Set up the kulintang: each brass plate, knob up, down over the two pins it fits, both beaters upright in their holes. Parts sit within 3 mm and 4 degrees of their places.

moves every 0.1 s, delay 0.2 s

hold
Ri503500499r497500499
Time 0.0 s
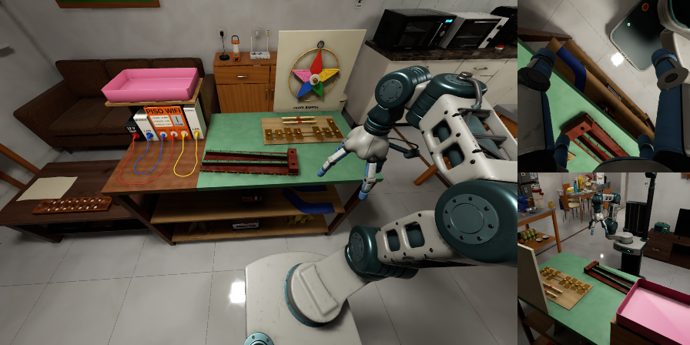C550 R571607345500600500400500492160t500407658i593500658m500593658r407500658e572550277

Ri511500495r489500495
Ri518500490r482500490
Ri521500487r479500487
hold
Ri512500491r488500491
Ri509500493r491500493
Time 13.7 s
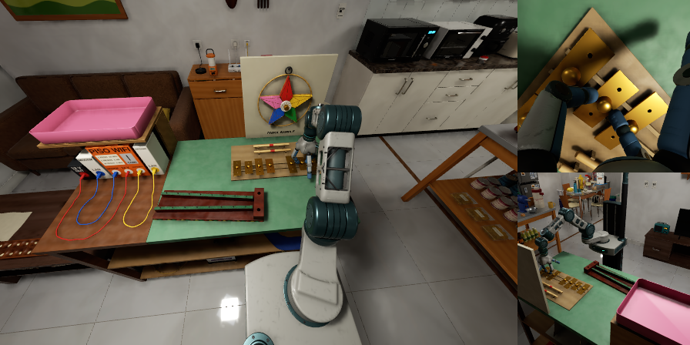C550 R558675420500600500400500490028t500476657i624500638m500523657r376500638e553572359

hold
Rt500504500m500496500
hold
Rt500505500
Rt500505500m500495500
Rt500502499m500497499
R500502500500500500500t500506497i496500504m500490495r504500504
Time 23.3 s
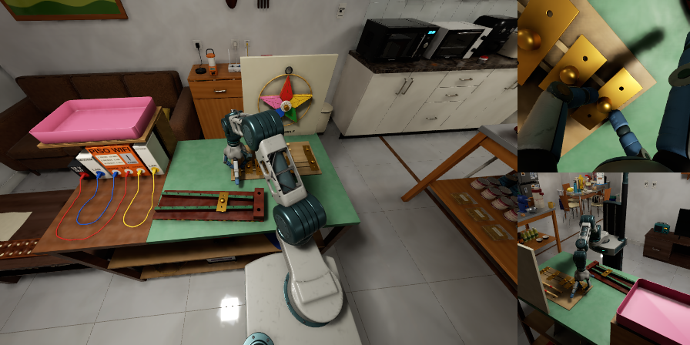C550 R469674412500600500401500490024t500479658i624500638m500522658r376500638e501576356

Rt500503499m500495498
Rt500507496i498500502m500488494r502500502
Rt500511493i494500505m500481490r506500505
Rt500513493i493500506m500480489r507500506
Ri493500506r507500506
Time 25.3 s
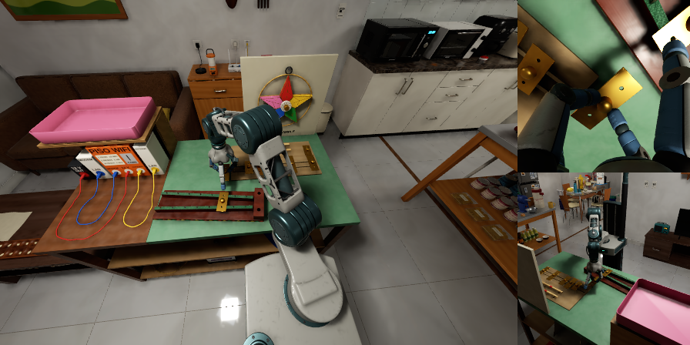C550 R455662391500600501400500494022t500481658i605500652m500521658r391500650e497565342

R471497458500502500500
R472497458500503500500i497500502
R472497458499503500500i495500502
R475497462499502500500
R479498468i498500501
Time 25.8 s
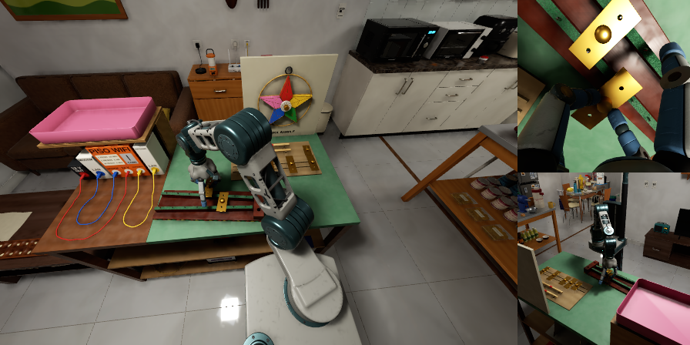C550 R438660366500600500400500500022t500481658i601500655m500521658r391500650e488560328

R486500478500501500500i499500500
R491502487
R496502495
hold
hold
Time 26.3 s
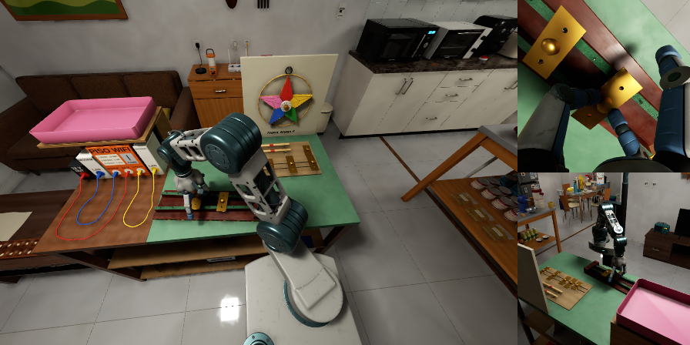C550 R431661355500600500400500502022t500481658i597500656m500521658r391500650e485560323

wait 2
R501503500500500501500
R502506500500501502500
R502508501
R500509501
R500510500
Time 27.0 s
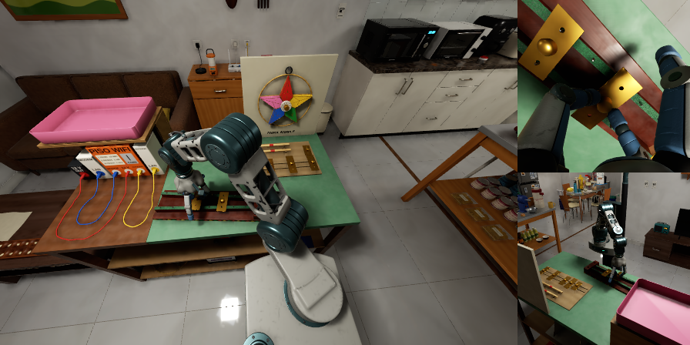C550 R431662355499600500400499502022t500481658i597500655m500521658r391500650e485560323

R500509499
hold
R500501500
R500500500
hold
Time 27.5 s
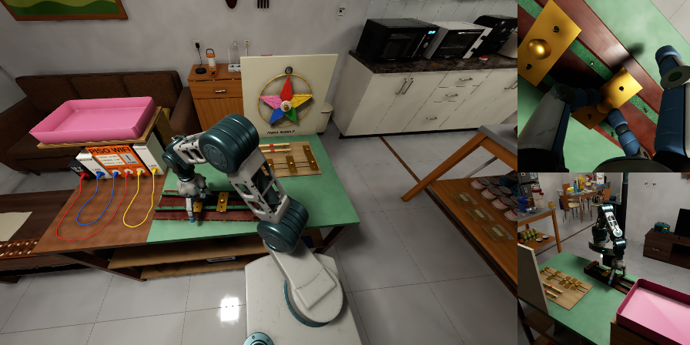C550 R431667356499600500400499502022t500481658i597500655m500521658r391500650e483561324

Rt500512494
Rt500509495i507500497m500485492r496500497
Rt500501498i514500492m500495497r494500496
Rt500496500i520500488m500502499r488500490
Rt500496500
Rt500496500i512500491m500504500r491500492
R500499500t500498500i509500492m500502500
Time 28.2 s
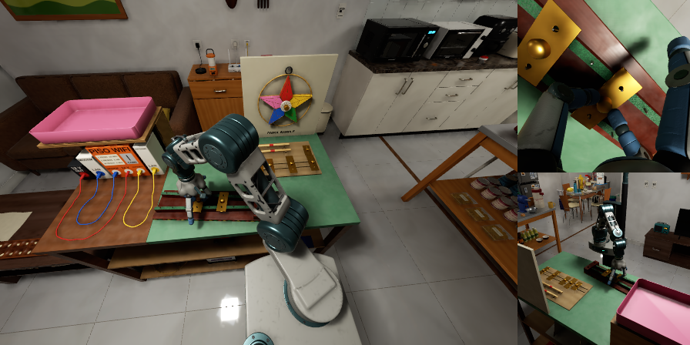C550 R431667356499600500400499502025t500478657i615500645m500522657r381500643e483561324

R500492500r497500497
R502485501
R507482507500499500500
R514484515
R524491526500499500500
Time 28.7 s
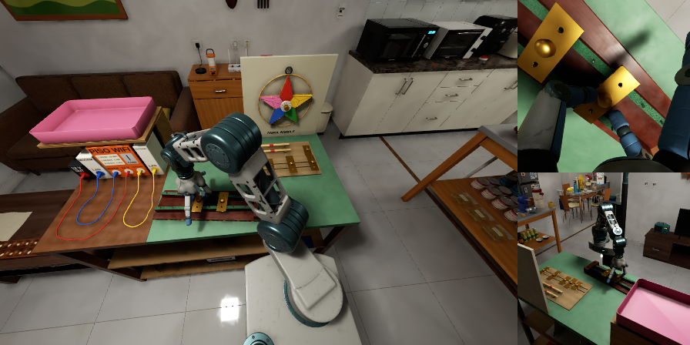C550 R432662357498600500400498502029t500476657i624500638m500524657r376500638e486559324

R531497534500498500500
R535501538500498499500
R535502538500498499500
R534502537500498500500
R535502537500498500500
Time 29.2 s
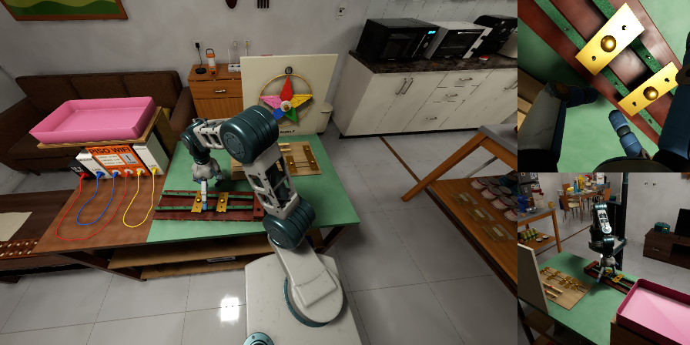C550 R448660374499600500400499498029t500476657i624500638m500524657r376500638e495559331

R535502538500498500500
R535502537500498499500
R535502537501498499500
R534502537501498500500
R535502537500498500500
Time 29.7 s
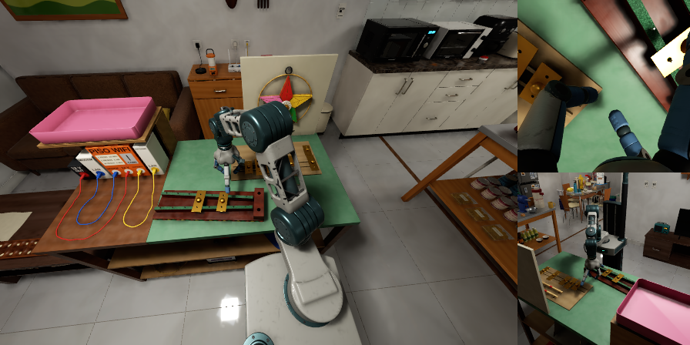C550 R465661392500600500400500494029t500476657i624500638m500524657r376500638e502561340

R534502537500498500500
R529504532501498500500
R522507524
R512510513
R505512505500500499500
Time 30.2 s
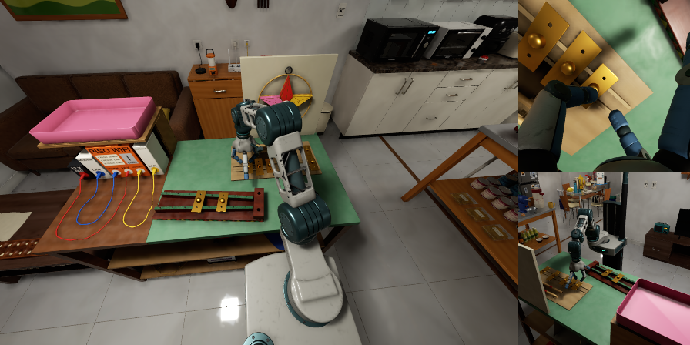C550 R483663411499600500400499490029t500476657i624500638m500524657r376500638e511568352

R501508501
hold
hold
hold
R500506499
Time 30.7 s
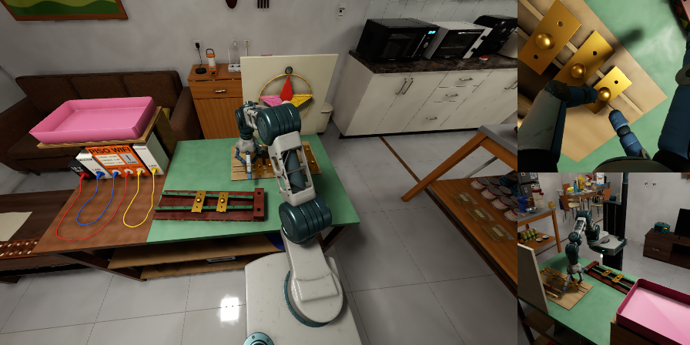C550 R484666413500600500400500490029t500476657i624500638m500524657r376500638e511570354

R500511499500499500500
R500514500
R500514500
R500513500
R500511500
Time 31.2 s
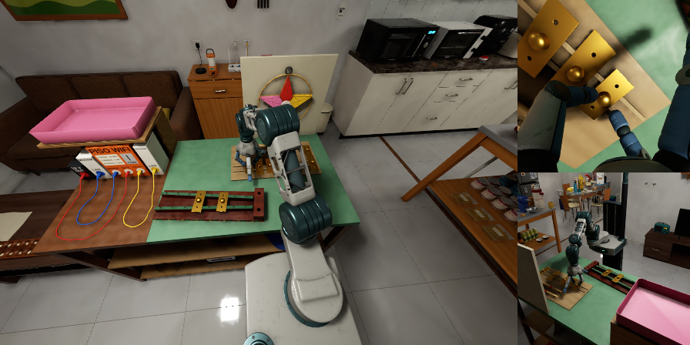C550 R484672413500600500401500489029t500476657i624500638m500524657r376500638e510571355

R500506500
hold
hold
Rt500503499i499500501m500495498r501500501
Rt500508497i497500503m500488495r504500503
Rt500504501i500500501m500497501r500500499
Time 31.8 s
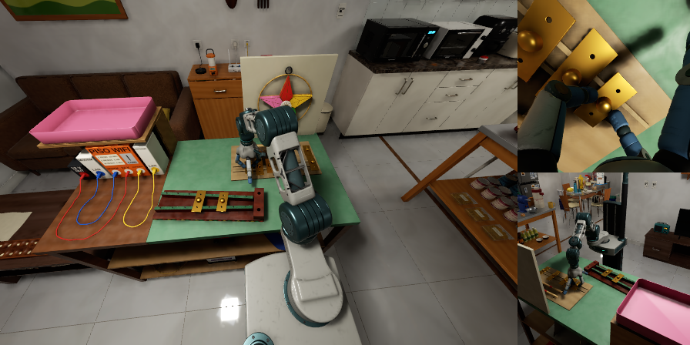C550 R484675413500600500401500489029t500476657i624500638m500524657r376500638e510573356

Rt500498501m500503502
Rt500502499i499500501m500496499r499500500
Rt500509496i495500504m500486494r502500502
Rt500512494i493500506m500482491r506500505
Rt500512495i493500505r507500506
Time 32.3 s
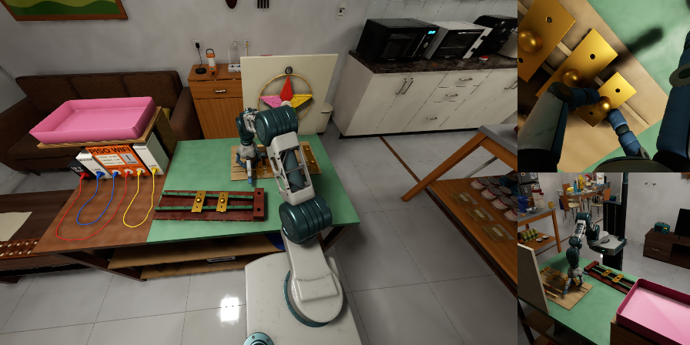C550 R484674413500600500401500489023t500479657i623500639m500520657r377500639e510573356

R500499500i493500505r507500505
Ri493500505r507500505
R500497500i493500505r507500505
R500490500i493500505r507500505
R500481499i493500504r507500505
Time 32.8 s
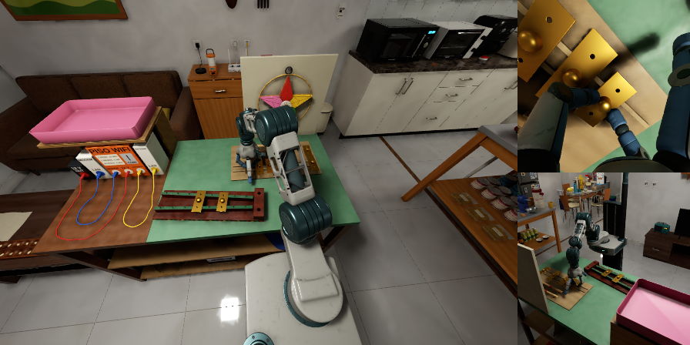C550 R484674413500600500401500489022t500479657i612500647m500520657r387500646e510572356

R499475494i493500504r507500504
R497473487500501500500i493500504r508500504
R493480471500502500500i493500504r506500503
R490490457500503500500r506500503
R488495449500503500500
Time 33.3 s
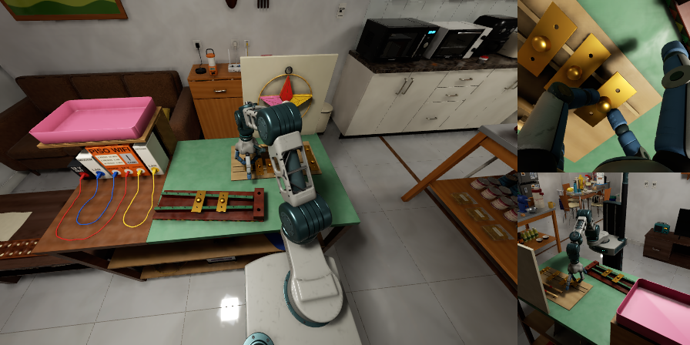C550 R483663409500600500400500491022t500479657i602500654m500520657r398500653e511565348

R488496449500503500500
R488497449499503500500
R488497448499503500500
R488497448499503500500
R488497449499503500500
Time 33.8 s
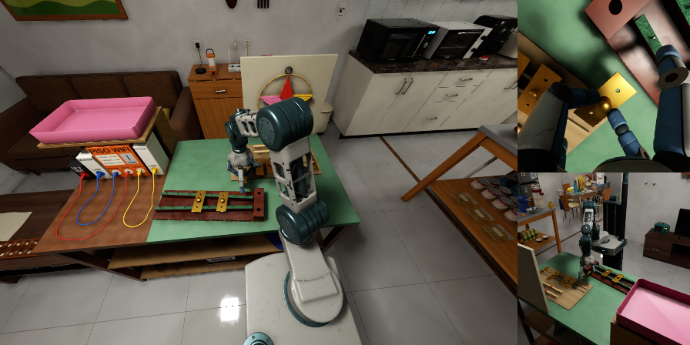C550 R478661385500600501400500496022t500479657i598500656m500520657r402500655e512556334

R489497454499503500500
R490498461
R493500473499501500500
R496502484
R499502493
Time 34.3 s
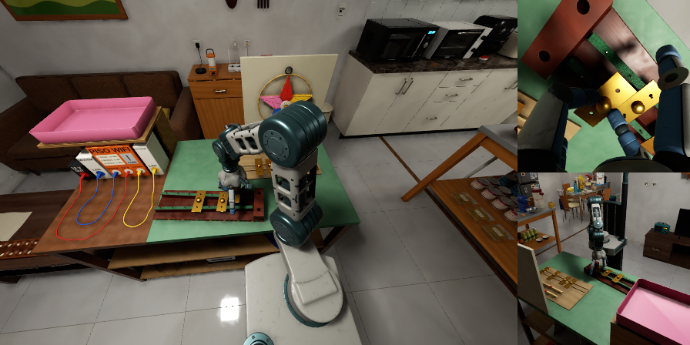C550 R471660358500600501400500501022t500479657i598500656m500520657r402500656e514551318

hold
hold
hold
hold
R500503500499501500500
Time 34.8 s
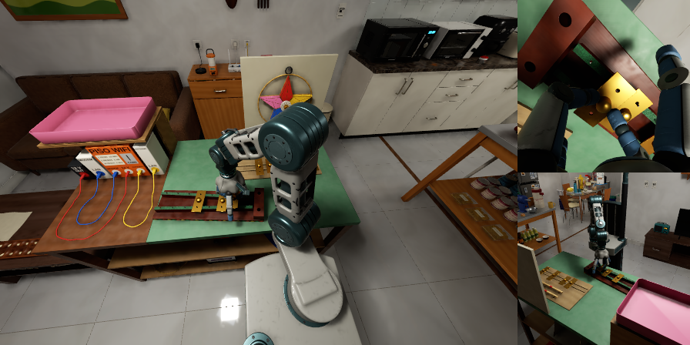C550 R471661355500600500400500501022t500479657i598500656m500520657r402500656e514551317

R500506500
R500508500
R500509500
R500509500
R500509500
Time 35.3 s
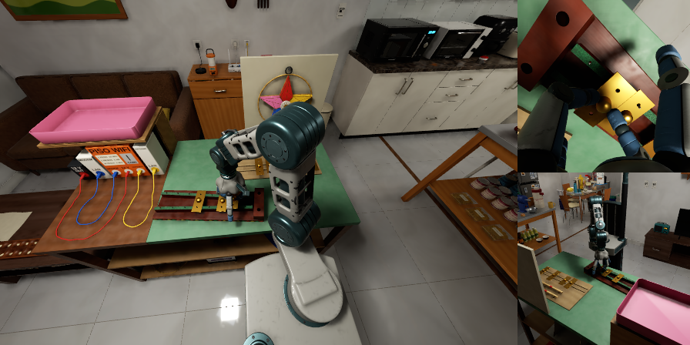C550 R471664355500600499400500502022t500479657i598500656m500520657r402500656e512551319

R500506500
hold
hold
hold
Rt500508496i506500496m500487494r494500497
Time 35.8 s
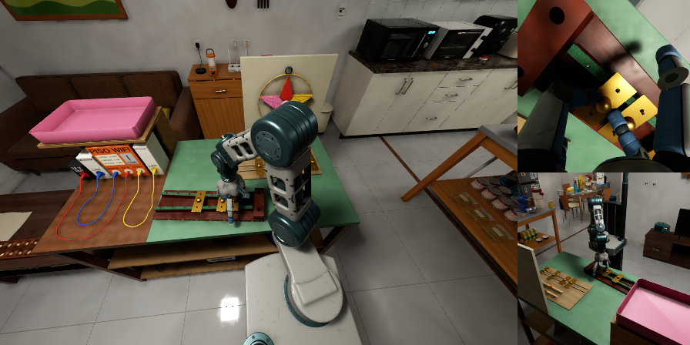C550 R471667355500600499400500502022t500479657i598500656m500520657r402500656e510552321

Rt500502499i518500489m500496498r485500491
Rt500498500i519500488m500503500r477500485
Rt500497501i518500488m500504501r481500487
Rt500497501i512500490m500504501r487500490
R501499500
R501491500m500501500
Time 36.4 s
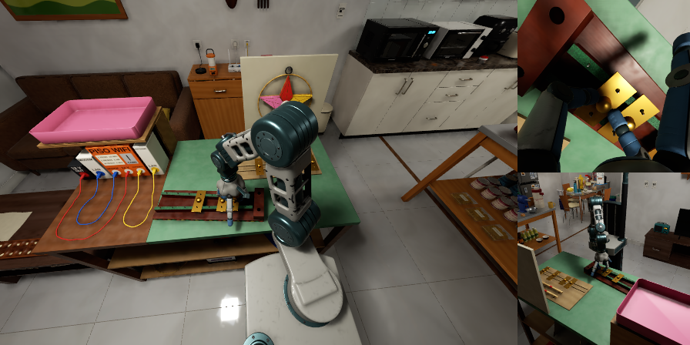C550 R471667355500600499400500502025t500478657i617500644m500522657r382500643e510552320

R501484502
R506485513500499500500
R513491527501498500500
R519498539501498500500
R522502545502498500500
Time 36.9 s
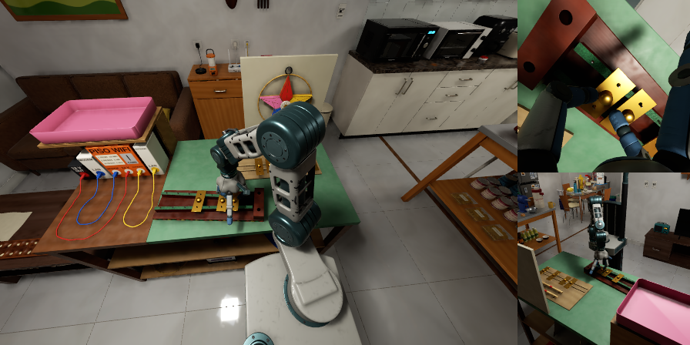C550 R473661359500600500400500501029t500476658i624500638m500524658r376500639e514551321

R523504548502497500500
R523504549502497500500
R524504548502497500500
R523504548503497500500
R523503548503498501500
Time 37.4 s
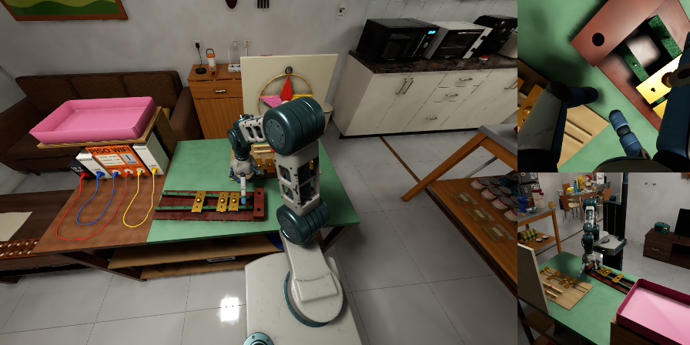C550 R483662381500600502400500497029t500476658i624500638m500524657r376500638e516555331

R523503547502498501500
R521503544502497500500
R518504538503498500500
R512505525502499500500
R507506514
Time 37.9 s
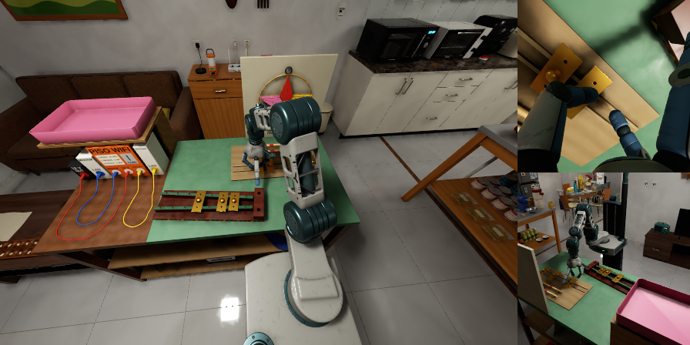C550 R496664408499600505400499491029t500476658i624500638m500524657r376500638e520563348

R502504506
R500501501501500500500
hold
hold
R500506501
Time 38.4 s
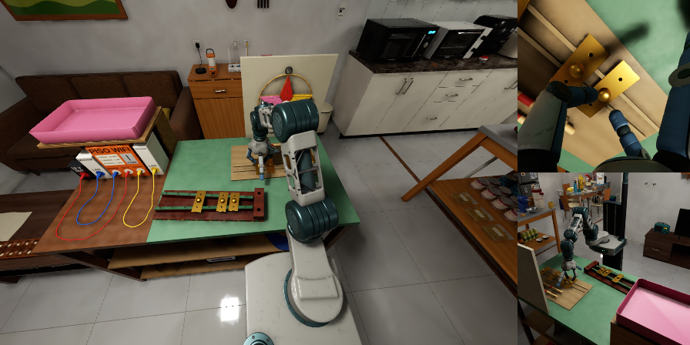C550 R499666414499600506400499490029t500476658i624500638m500524657r376500638e521565351

R499511502499500499500
R499514501
R499514500
R500512500
R500510500
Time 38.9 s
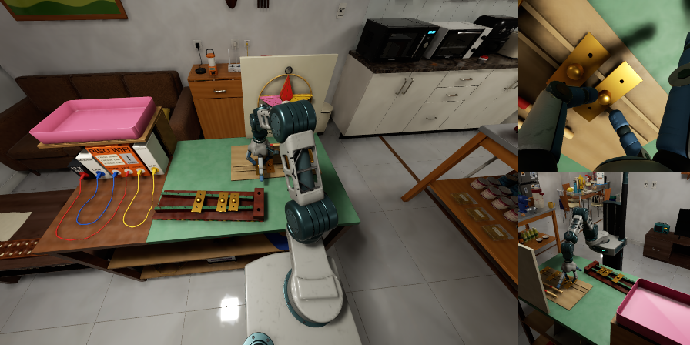C550 R499670414500600505400500490029t500476658i624500638m500524657r376500638e520567353

R500506500
hold
hold
Rt500506500m500495500
hold
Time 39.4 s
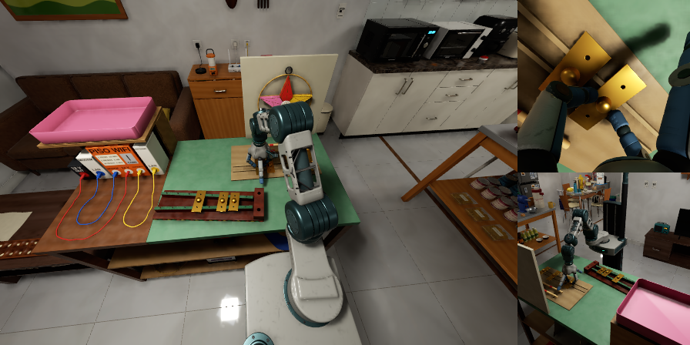C550 R499674414500600506400500490029t500476658i624500638m500524657r376500638e519569355

Rt500506500m500495500
Rt500504500
Rt500505497i499500501m500493496r501500500
Rt500509495i496500503m500485493r504500503
Rt500513492i493500506m500480489r507500506
Rt500513493i493500506m500480490r507500505
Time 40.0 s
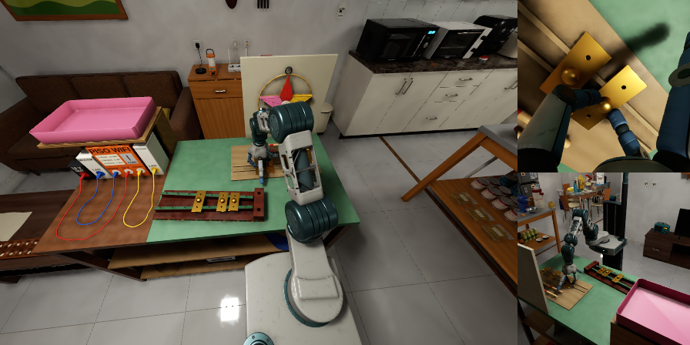C550 R499674414500600506400500490022t500481658i624500639m500522658r377500639e519568354

R500500500i493500505r507500505
Ri493500505r507500505
R500497500i493500505r507500505
R500490500i493500505r507500505
R499481500i493500505r507500504
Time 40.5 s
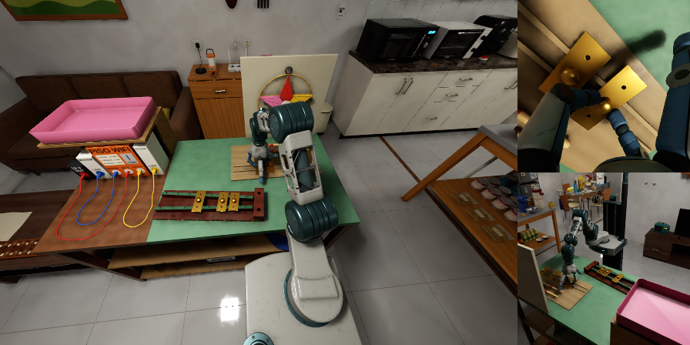C550 R499674414500600505400500490022t500481658i613500647m500522658r387500647e519568354

R494474496i493500504r507500504
R486473491r508500504
R472481483500501500500
R460492475i496500502r505500503
R453497471499502500500
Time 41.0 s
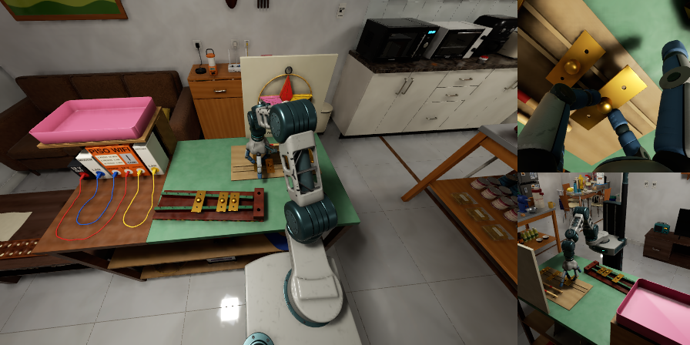C550 R496664412500600506400500490022t500481657i604500653m500522658r397500652e519564350

R453498471i496500502r503500502
R454498471500502500500
R454498471
R453498471500501500500i498500501
R453498471
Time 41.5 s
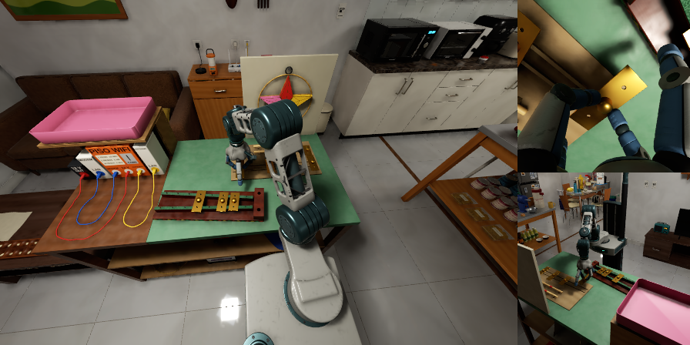C550 R470662396500600506400500494022t500481657i599500655m500522658r402500656e504561340

R453498471499502500500
R453498471
R453498472500502501500
R454498471
R454497471500501500500
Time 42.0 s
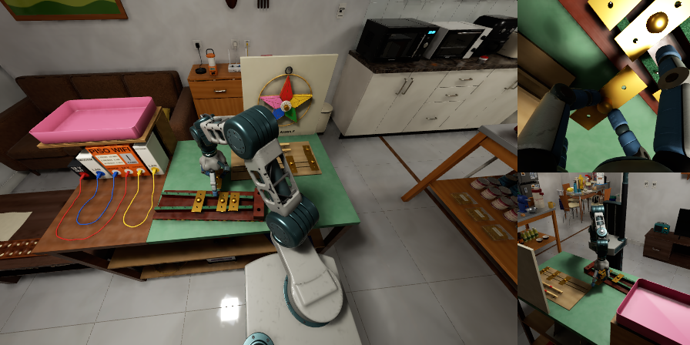C550 R447661382500600505400501496022t500481657i598500656m500522658r403500656e493562335

R453498471500501500500
R453498471500502501500
R454498472
R458498474500501500500
R463499477500501500500
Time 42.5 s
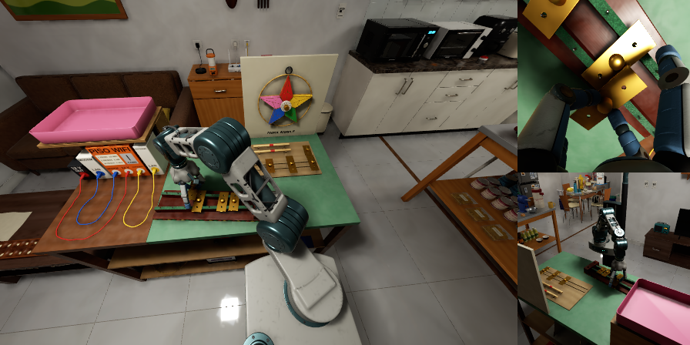C550 R422660366500600505400500500022t500481657i598500656m500522658r403500656e477566327

R474500484
R485502491500501501500
R494502497
hold
hold
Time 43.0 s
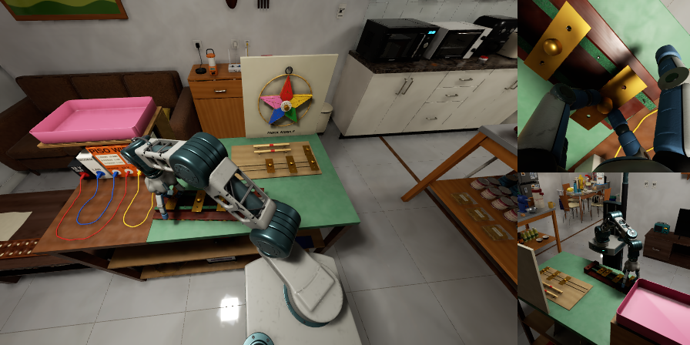C550 R405661356500600505400500502022t500481657i598500656m500522658r403500656e465571322

hold
hold
R502503500500500501500
R504507500500499502500
R504508500500499502500
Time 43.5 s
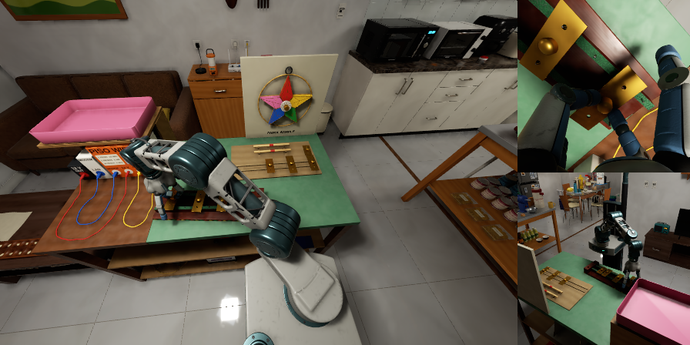C550 R405661356499600505400499502022t500481657i598500656m500522658r403500656e466571322

R501508500
R500509500
R500509500
R501505500
R500501500
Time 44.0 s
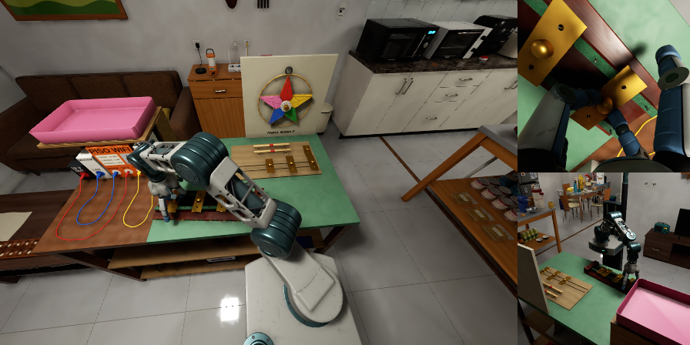C550 R405666356497600505400497501022t500481657i598500656m500522658r403500656e466572323

R500500500
hold
Rt500512494m500480490
Rt500508496i507500496m500485493r493500496
Rt500501499i518500489m500494497r483500490
Rt500496500i518500489m500501499r480500488
Rt500495500i514500490m500502499r485500490
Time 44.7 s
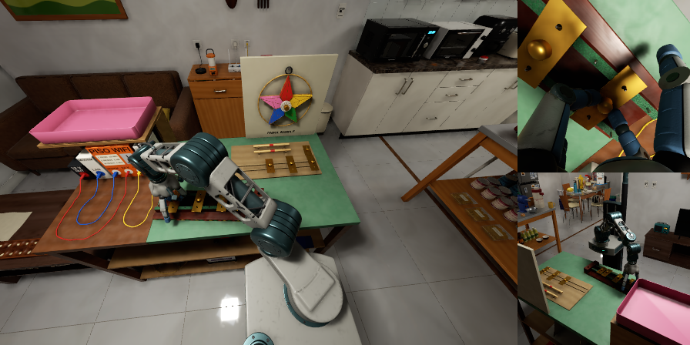C550 R405667356497600505400497501022t500481657i604500652m500522658r396500653e466572323

Rt500495501i512500490r487500490
R500499500
R500491500t500499500i506500495
R502483501
R512481506t500501500
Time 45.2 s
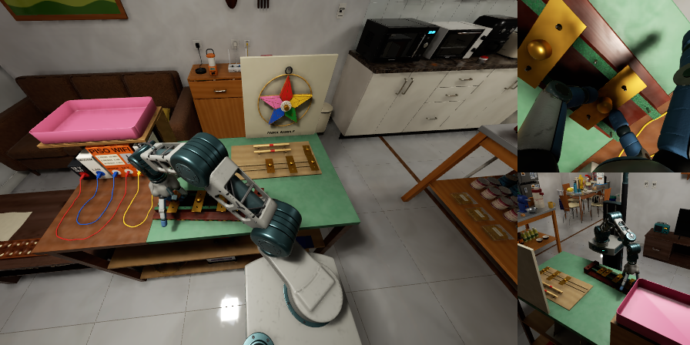C550 R405665356497600505400497501029t500476658i623500639m500524657r377500639e466571323

R524485513
R537492521500499500500
R545498525
R549501527499499499500
R549501527499498499500
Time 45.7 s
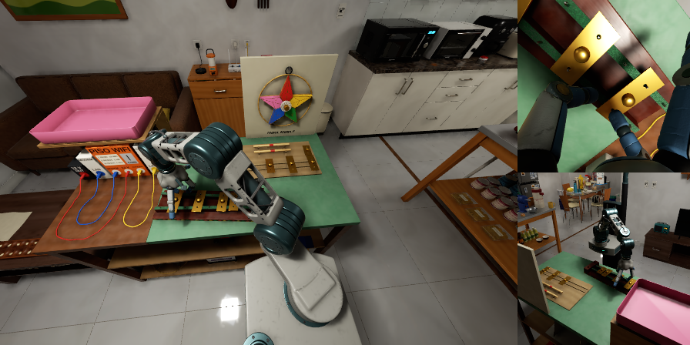C550 R417659363497600505400497500028t500477658i624500638m500524657r376500638e474566325

R549501527
R549501526500499499500
R549501526500499499500
R549501527500499499500
R550501527500499499500
